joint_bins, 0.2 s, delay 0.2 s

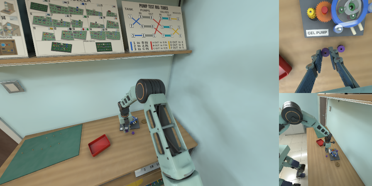R joints -13 50 14 89 -17 42 16, 541 212 840, 1 0 -100, 32 -95 0, 23. Torso joints 376. Base. Camera 9 130 1536, 85 -5 -52, -6 -100 0

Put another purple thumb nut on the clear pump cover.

145 130 148 116 114 145 48 0 128 128 128 128
